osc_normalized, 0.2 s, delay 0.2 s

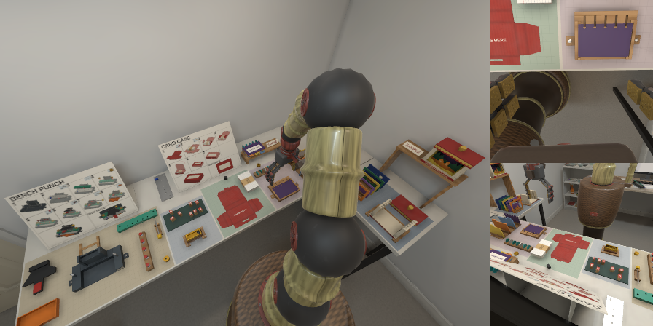R 442 -300 235, 0 0 -100, 0 -100 0, 132. Camera 43 148 1008, 55 -33 -76, -52 -86 0

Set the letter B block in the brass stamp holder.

[0.024, 0.055, -0.018, 0.002, 0.002, -0.013, -0.39]
